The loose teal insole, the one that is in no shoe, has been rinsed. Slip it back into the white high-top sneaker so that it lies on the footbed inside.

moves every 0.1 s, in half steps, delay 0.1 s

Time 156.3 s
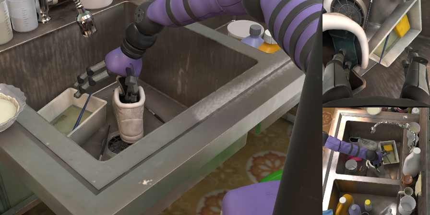C538 R467676488452587501415453474126t519425646i518574646m482574646r482426646e549584435

hold
R501494493492502502500
R503492485486504503500
R503504480486502503500
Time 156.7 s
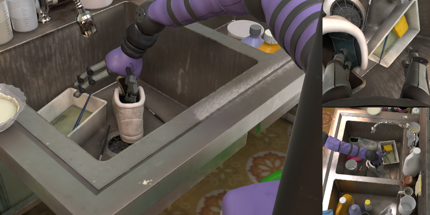C538 R467675487450587497416451478126t519426646i518574646m482574646r482426646e550584435

R502516478485500501500
R503522485487500500500
R502522490491498500500
R500522491493498499500
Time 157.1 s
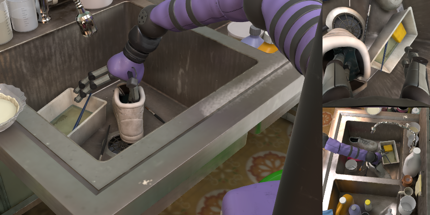C538 R468680483450586489416449483126t519426646i518574646m482574646r482426646e550589435

R501520493
R502518495497500499500
R501514497497500499500
R499512498
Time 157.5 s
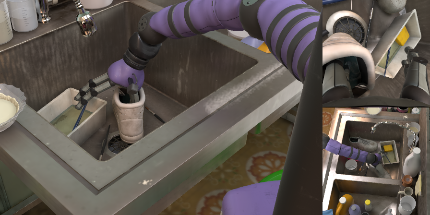C538 R468684482451586487415449484126t519426646i518574646m482574646r482426646e548593435

R500510500
hold
Rt500501500
hold
hold
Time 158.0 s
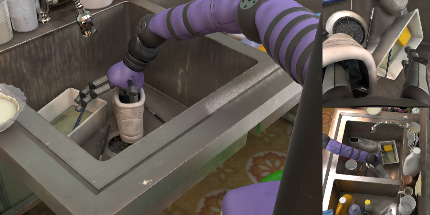C538 R468685482451586487415450484126t519426646i518574646m482574646r482427647e548593434

R500488500503500501500r500499500
R498474505507500501500
R498464517513498502500
R496464527519496501500t500499500
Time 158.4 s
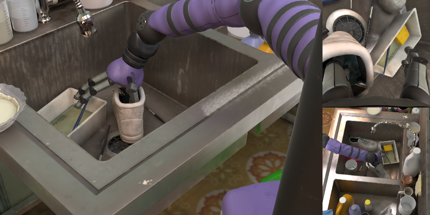C538 R467680483451587491415450481126t519427646i518574646m482574646r482426646e549588435

R496468536522498500500
R495474537521500500500
R497486524513500500500
R500496509
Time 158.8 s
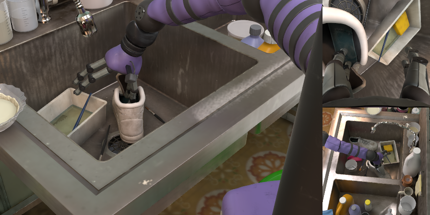C538 R467675491451587503416454473126t519426646i518574646m482574646r482426646e549584435

hold
hold
hold
R502482499491504505500
R504464500485508510500
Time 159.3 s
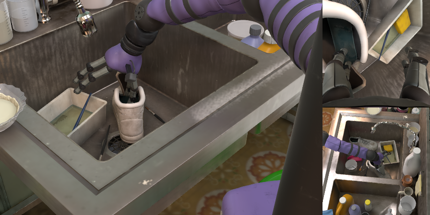C538 R466673491450587502416452476126t519426646i518574646m482574646r482426646e549583435

R507458501481510510500
R505460497478508509500
R507462501476508510500
R508466503476508510500
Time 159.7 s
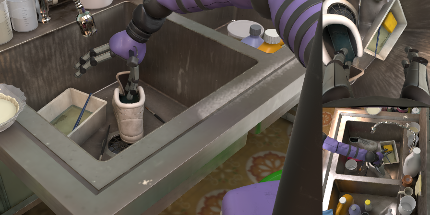C538 R468664491443582492419443490126t519426646i518574646m482574646r482426646e553583435

R504480500486504507500
hold
hold
hold
R495524487505492493500
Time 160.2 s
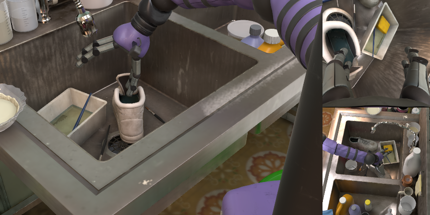C538 R468662490440579488420440496126t519426646i518574646m482574646r482426646e554585436

R491550471509486486500
R491566466508486485500
R495566469508488489500
R496562475508490494500
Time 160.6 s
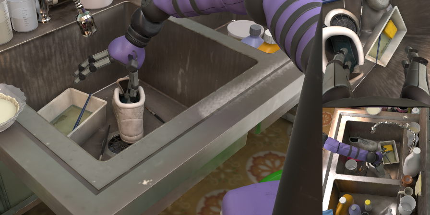C538 R467673485449585487416447485126t519426646i518574646m482574646r482426646e549587435

R499556480504494495500
R502542490r500501500
R501526497
R500512504
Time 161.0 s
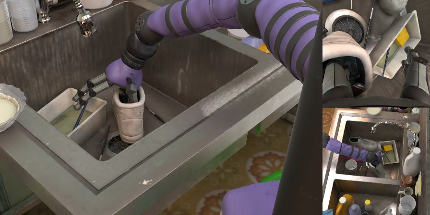C538 R467684481451587488416450481126t519426646i518574646m482574646r482426647e548592434

R498504510
R498502513t499500500
R499502512r500499500
R500502509501498502500
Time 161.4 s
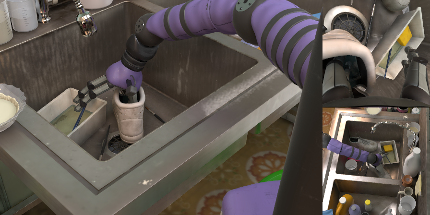C538 R467685483452587488415450481126t519426646i518574646m482574646r482427647e545595434

R500498504
R500488500501498502500
R500478496501494502500r500498499
R500470478496490502500r500499500
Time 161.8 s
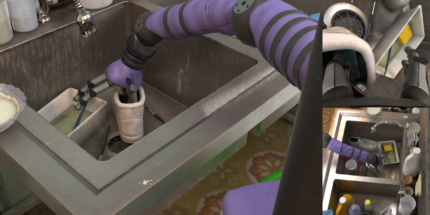C538 R467683484452587488416450480126t518426646i518574646m482574646r482426647e546593434

R499474464494488501500
R500488466496492500500
R501502472r500501500
R502514483
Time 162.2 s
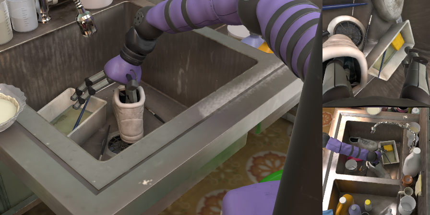C538 R467680477452586482417449476126t518426646i518574646m482574646r482425647e549588435

R501520493
R500524496502500499500t501500500e503520501
R500520500e502516499
R501512502503500501500
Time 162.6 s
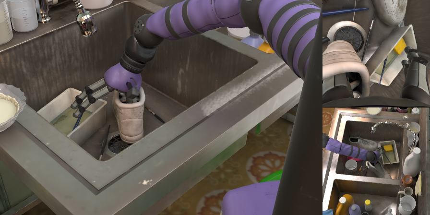C538 R467684475453586483417450475126t518426646i518574646m482574646r482426647e549591435

hold
R500502500
hold
R500502500
Rt499500500r500499500
